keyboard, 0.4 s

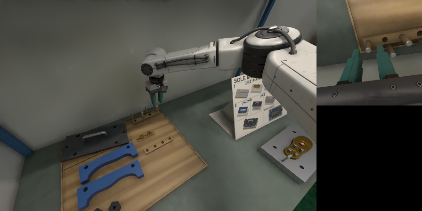R -7 426 505, 0 100 0, -87 0 -50, 30. Base. Head -35 42. Camera 540, 0 67 74, 100 0 0

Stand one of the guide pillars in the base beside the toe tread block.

> w7
